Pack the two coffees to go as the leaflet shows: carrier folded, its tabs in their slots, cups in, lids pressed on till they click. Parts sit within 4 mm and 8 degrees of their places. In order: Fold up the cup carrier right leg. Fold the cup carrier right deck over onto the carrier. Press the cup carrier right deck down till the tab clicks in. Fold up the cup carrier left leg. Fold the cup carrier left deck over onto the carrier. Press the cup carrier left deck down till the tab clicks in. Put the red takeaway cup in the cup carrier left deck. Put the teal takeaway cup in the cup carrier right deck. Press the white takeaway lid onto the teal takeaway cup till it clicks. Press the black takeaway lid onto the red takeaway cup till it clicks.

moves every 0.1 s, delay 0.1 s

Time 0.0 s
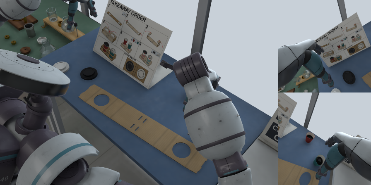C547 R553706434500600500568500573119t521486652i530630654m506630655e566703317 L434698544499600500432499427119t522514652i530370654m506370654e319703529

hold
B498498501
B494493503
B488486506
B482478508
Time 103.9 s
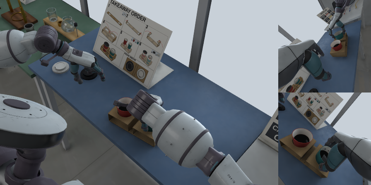C547 R510748441500600500542500591066t520514653i530600654m506601655e577706331 L448732482518598500402518502054t521492653i522392655m508446593e303710473

R500503500t501509500i500495500m500497500
Rt500503500i500498500m500499500
Rt499500500i500501500m500501500
Rt499499500
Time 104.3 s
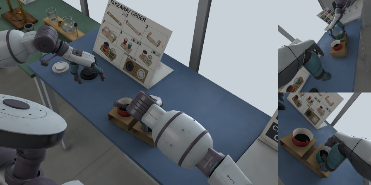C547 R510749441500600500542500591067t520514653i530601654m506602655e577707331 L447732482518598500402518502054t521492653i522392655m508446593e303710473

Ri500501500m500501500
Rt500499500i500501500m500501500
Rt500497500i500503500m500503500
Rt500493500i500507500m500506500
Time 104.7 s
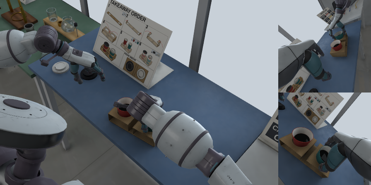C547 R510750441500600500542500591070t520512653i530602654m506603655e577707331 L448732482518598500402518502054t521492653i522392655m508446593e303710473

Rt501491500i500509500m500509500
Rt501491500i500510500m500510500
hold
hold
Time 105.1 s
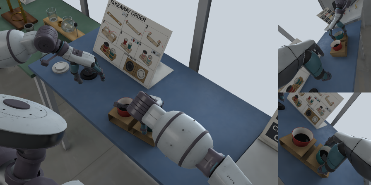C547 R510750441500600500542500591090t521503653i530613655m506614655e577707331 L448732482518598500402518502054t521492653i522392655m508446593e303710473

hold
hold
hold
Lt500502500i500497500m500500505
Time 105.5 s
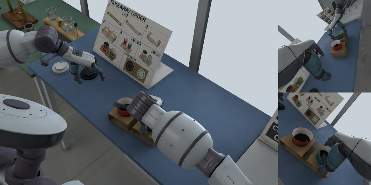C547 R510750441500600500542500591094t521501653i530615654m506615655e577707331 L448732482518598500402518502054t521492653i522392655m508446593e303710473

Lt500507501i503490500m499493527
Lt500516500i506487500m497465552
Lt501512500i506486500m497435553
Lt500512498i505492499m498441532
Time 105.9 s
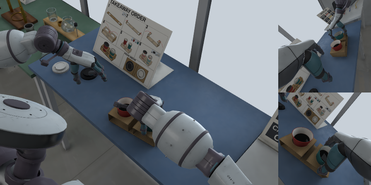C547 R510750441500600500542500591094t521501653i530615654m506615655e577707331 L448732482518598500402518502090t521506654i527378655m505414646e303710473

Li503496500m501464509
Lt500506499i502498500m501484500
Lm501488500
Li500497499
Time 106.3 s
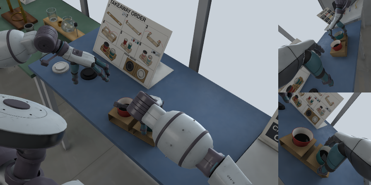C547 R510750441500600500542500591094t521501653i530615654m506615655e577707331 L448732482518598500402518502119t521513652i530373654m506376655e304710473

Li500499500m500500499
R500496500 L496500505t500497501i500503500m500507500
R500489500 L489501512t500494502i500508501m500510500
R499482500 L482502520500499500500t500490501i500510500m500510500
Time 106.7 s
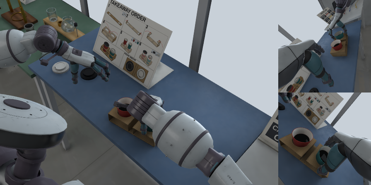C547 R511748441500600500542500591094t521501653i530615654m506615655e577707331 L447732484518598500402518502117t522512652i530375655m506375654e303710472

R499477500 L477503526500497500500t500489501i500510500m500511500
R501475498500498500500e501485497 L475503529499493501500t499490500i500510500m500511500
R504475496501496500500 L475503529499487502500t499491499i500510500m500511500
R512478490502492500500 L475503529499483502500t500491500i500510500m500511500
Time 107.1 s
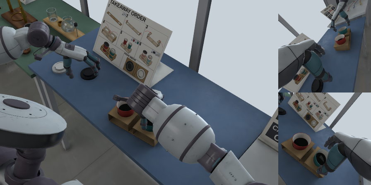C547 R511739440500600501541499591094t521501653i530615654m506615655e577702331 L437733495517599500402517494090t521499654i530388655m506389654e296706467

R521481482503488500500 L475502528499482502500t500490500i500511500m500505500
R528486476503485500500 L476502528499482502500t500490500i500504500m500505500
R532492474504483500500 L476502528499481502500t500492500i500504500m500504500
R533498474504483501500e496503433 L475503529499481502500t500502500i500501500m500502500
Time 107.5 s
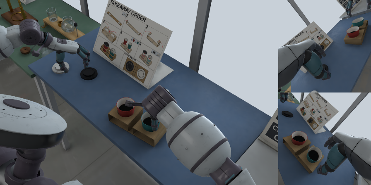C547 R520731433500600505523495597094t521501653i530615654m506615655e578700314 L426735507514599502406514468069t521487653i530398655m506398654e289701461

R533501474504483501500e493503435 L475503530500482503500t500501500m500501500
R533502474504483500500e490502441 L475503530500482503500t500498500i500501500m500501500
R533502473504483500500 L475503529499482502500t500498500m500501500
R532501474503483501500 L475503529499482502500
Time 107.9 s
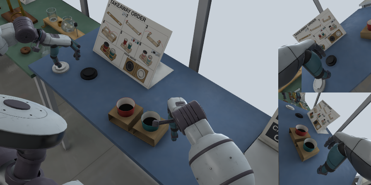C547 R533731422499599511498489599094t521501653i530615654m506615655e576702288 L415736520510599504418510444066t521486654i530400655m506400655e285698457

R529502476503484501500 L475503529499482503500
R524502482503484500500 L476506529499482503500t500499500i500501500
R517502487503483500500 L477511528499481503500
R510501493503487501500 L480519525499481503500
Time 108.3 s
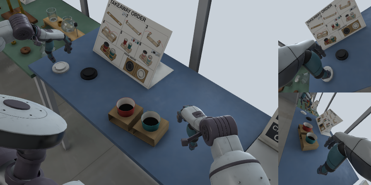C547 R544732413496599515474484595094t521501653i530615654m506615655e571702272 L404738532506600503435507424065t521485654i530400655m506400655e284696455

L485526520500482502500t500499500
L490531513500483502500
R499500500499500500500 L495533507499484502500
L499528503500489502500i500499500
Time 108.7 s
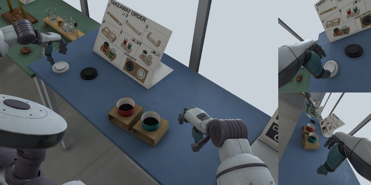C547 R546732412494598517466482592094t521501653i530615654m506615655e571703269 L398749539503600503457504410064t521484654i530401655m506400655e285698456

L501520500
L501512499
hold
hold
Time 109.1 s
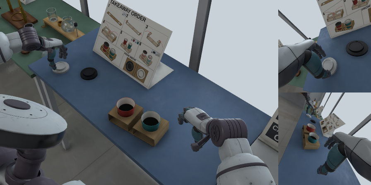C547 R546732412494598516466483592094t521501653i530615654m506615655e571703270 L397756540501600503464503407064t521484654i530400655m506400655e286700457

hold
hold
L500501500
L501505500
